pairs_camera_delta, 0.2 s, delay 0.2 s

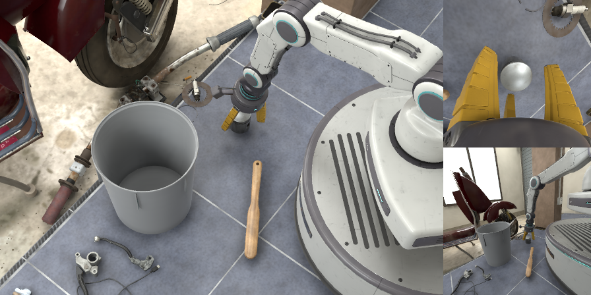R 48 -89 1961, -18 37 91, -30 -90 31, 87. Camera 1687, 1 -51 -86

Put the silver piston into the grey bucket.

position x=+1 y=+1 z=+0 rotation rx=+0.0 ry=-0.1 rz=+0.0 grip=-42
